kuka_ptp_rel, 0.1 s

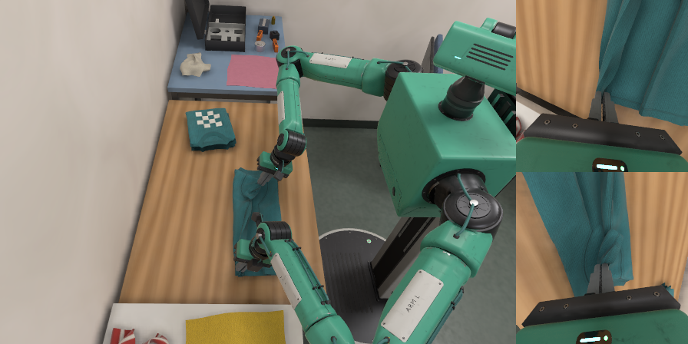R joints 75 37 -98 125 -132 84 2, 496 -110 59, 39 0 -92, 92 0 39, 2. L joints 70 48 -92 116 48 -74 -16, 562 198 34, 39 -1 -92, -92 1 -39, 4. Torso joints 627. Base. Camera 570 647 999, -5 -65 -76, -100 2 5

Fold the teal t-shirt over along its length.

R: PTP_REL {A1 -0.76, A2 0.01, A3 -0.67, A4 0.02, A5 -2.06, A6 -0.26, A7 0.55}
R: GRIP(0.0)
L: PTP_REL {A1 -0.29, A2 0.10, A3 -0.10, A4 0.12, A5 -0.78, A6 0.29, A7 0.30}
L: GRIP(5.9)
